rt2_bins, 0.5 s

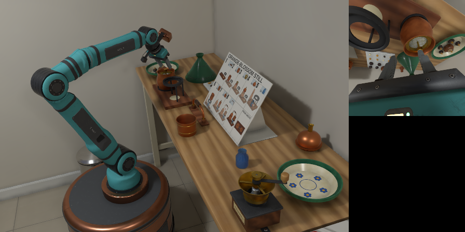R 373 253 179, 35 32 -88, -68 73 0, 54. Camera 236 -1487 872, 8 86 -50, 99 -14 -9

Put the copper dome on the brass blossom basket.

0 152 48 149 132 122 115 130
